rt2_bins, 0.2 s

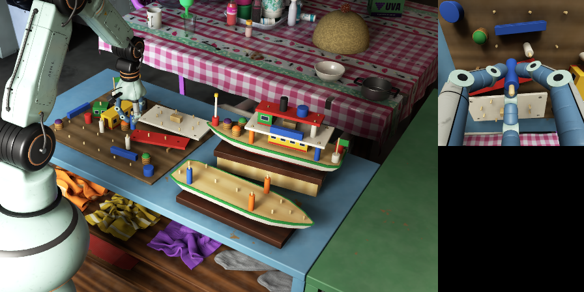R 432 37 144, 0 1 -100, 50 86 1, 12, tips 0 -13 146, 12 7 146, -12 7 146. Base. Camera -726 -1010 1124, 70 43 -57, 54 -84 3

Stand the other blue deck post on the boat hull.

0 128 89 130 128 128 128 255 128 128 128 128 128 128 128 128 128 128 128 128
